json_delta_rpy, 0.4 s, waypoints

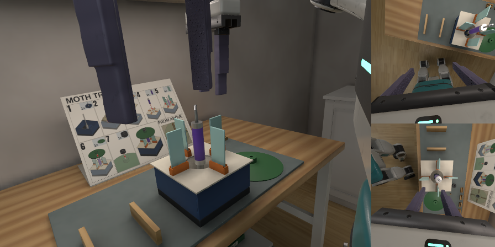R 385 -301 283, 3 3 -100, 88 -48 1, 52. L 303 -35 328, 0 0 -100, 0 -100 0, 128. Camera 169 149 364, 52 -80 -30, -85 -52 -10

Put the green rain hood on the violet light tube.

{"right": {"position": {"x": 30.7, "y": -98.8, "z": -53.2}, "rotation": {"roll": 1.4, "pitch": -1.9, "yaw": -16.1}}, "left": {"position": {"x": 0.1, "y": -0.4, "z": 0.0}}}
